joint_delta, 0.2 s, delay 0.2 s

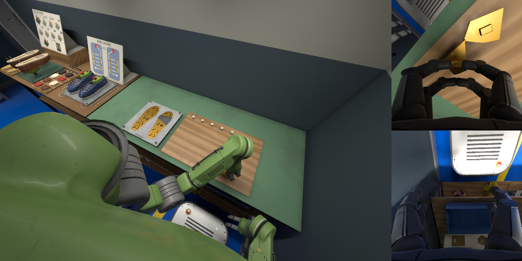R joints -5 -39 -3 126 149 102 63, 189 -188 686, 0 0 -100, 0 100 0, 126, tips 18 -74 147, 18 74 147, -18 74 147, -18 -74 147. L joints -35 -24 59 82 118 151 19, 375 -12 869, 4 -4 -100, 68 73 0, 14, tips 19 15 130, 18 -15 130, -18 -5 129, -18 5 129. Torso joints 698. Base. Head 27 54. Camera 95 32 1535, 52 27 -81, 46 -89 0

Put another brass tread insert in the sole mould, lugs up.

R500504493502501498501500i500500500m500500500r500500500 L668441561493504494535486t500490494i500518490m500515490r500485491 T501 B500500500
